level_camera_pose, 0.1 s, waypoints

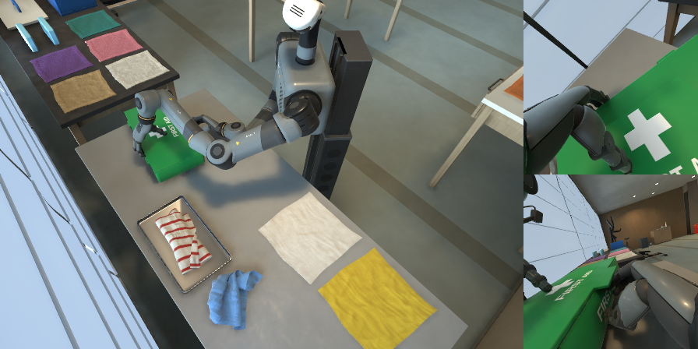R -279 1053 1036, -85 50 -16, -32 -26 91, 31, tips 10 27 121, 26 75 124, 6 75 125, -15 76 121. L -426 1021 936, 31 93 20, 79 -37 48, 96, tips 17 13 122, 29 -106 123, 6 -107 125, -18 -107 121. Base. Camera 1106, 2 80 60, 100 -3 0
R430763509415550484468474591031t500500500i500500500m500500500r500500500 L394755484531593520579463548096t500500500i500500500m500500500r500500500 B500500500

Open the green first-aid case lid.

R427763507415550484467473590038t507493503i500499500 L396760487536591523578458546089i498515504m500524502r500504501 B499500500
